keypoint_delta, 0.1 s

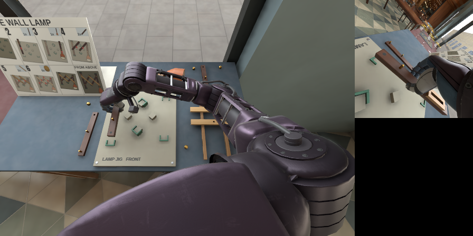R -230 462 268, -12 99 5, -99 -12 -5, 19, tips 13 24 104, 17 56 105, 3 56 105, -11 55 102, -23 52 92. Base. Head -22 63. Camera 552, 0 89 45, 100 0 0

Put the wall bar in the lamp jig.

R474531494484498500513501502t500515495i500491498m500498499r500497499l500501500
